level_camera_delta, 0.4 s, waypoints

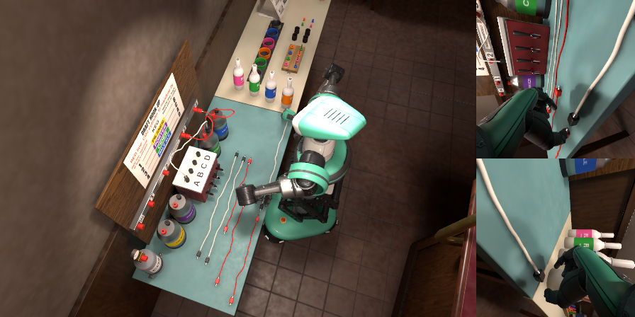R 269 1809 1217, 22 72 66, -95 -1 32, 29, tips 15 17 124, 15 77 125, 6 43 74, -10 40 66, -22 39 60. L 64 1808 603, -26 71 -66, 94 1 -35, 29, tips 15 -16 124, 15 -78 125, 6 -44 74, -10 -40 66, -22 -40 59. Base. Camera 1857, -4 89 45, 100 4 0

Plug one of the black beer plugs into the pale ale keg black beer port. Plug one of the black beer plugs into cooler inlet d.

R504502499501500499499t500500500i500500500m500500500r500500500l500501499 L505502499499499499501t500500500i500500500m500500499r500500500l500500500 B500500500
